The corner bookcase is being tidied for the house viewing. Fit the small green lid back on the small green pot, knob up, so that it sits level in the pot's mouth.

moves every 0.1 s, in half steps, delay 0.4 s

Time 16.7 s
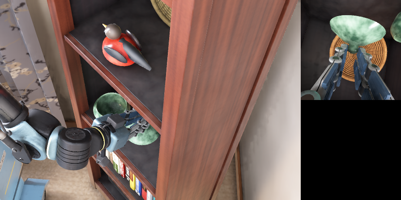C555 R495738404562547563429500570021

hold
hold
R495498505
R488498516
R475498531
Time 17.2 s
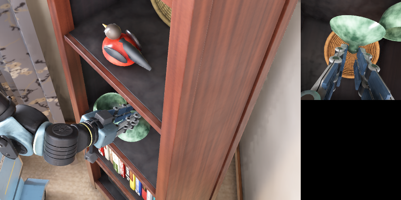C555 R491737405562547563429500570021

R466498544
R457498555
R452498561
R455498558
R462500550502500501500
R472504534
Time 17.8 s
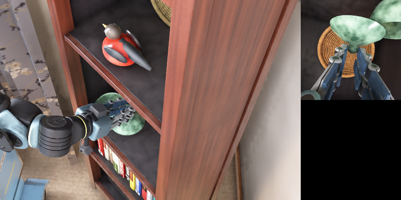C555 R485737413562547563429500570021

R483508521500500500500
R492512508
R496514501
R499512498
R501512498
